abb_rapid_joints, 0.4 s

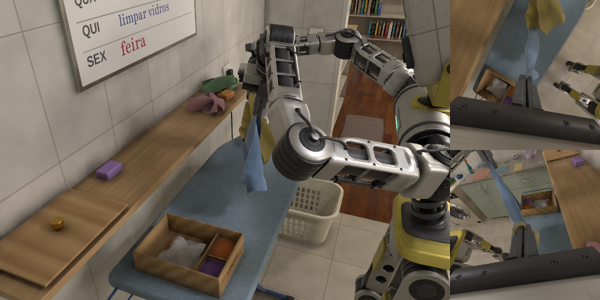R joints 114 40 -122 66 -3 74 -88, 535 -137 1210, -7 89 -46, 100 7 -1, 2. L joints 106 31 -69 95 98 -100 -9, 454 78 1260, 26 -23 -94, -95 -24 -20, 2. Torso joints 485. Base. Camera 236 941 1653, 30 -81 -50, -94 -33 -2
T_ROB_R: MoveAbsJ [114.4,39.8,-121.9,65.8,-3.2,74.0,-87.9], vmax, fine, tool0;
T_ROB_R: g_MoveTo 1.8;
T_ROB_L: MoveAbsJ [106.0,31.0,-68.6,95.3,98.3,-99.7,-9.2], vmax, fine, tool0;
T_ROB_L: g_MoveTo 1.8;
Set_torso [484.6];
Set_base [0.0,0.0,0.0];

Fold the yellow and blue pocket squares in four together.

T_ROB_R: MoveAbsJ [117.2,37.1,-123.9,67.7,-6.0,62.1,-79.6], vmax, fine, tool0;
T_ROB_R: g_MoveTo 0.3;
T_ROB_L: MoveAbsJ [106.5,29.8,-70.3,97.2,94.2,-100.7,-18.1], vmax, fine, tool0;
T_ROB_L: g_MoveTo 3.6;
